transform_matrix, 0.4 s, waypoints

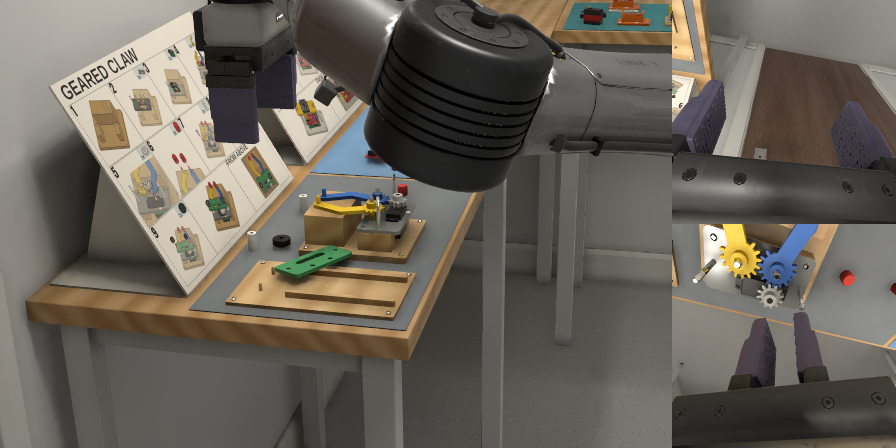R 476 -175 112, 0 0 -100, 46 -89 0, 20. L 499 292 315, 0 0 -100, 0 100 0, 94. Camera 148 1203 605, 27 -88 -38, -96 -28 -4
right matrix: 0.888 0.459 0.001 0.476 0.459 -0.888 -0.001 -0.175 0.001 0.001 -1.000 0.112; gripper: 0.020
left matrix: -1.000 -0.001 0.000 0.499 -0.001 1.000 -0.001 0.292 0.000 -0.001 -1.000 0.315; gripper: 0.094

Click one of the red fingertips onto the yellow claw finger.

right matrix: 0.535 0.845 0.001 0.501 0.845 -0.535 0.000 -0.247 0.001 0.001 -1.000 0.080; gripper: 0.032
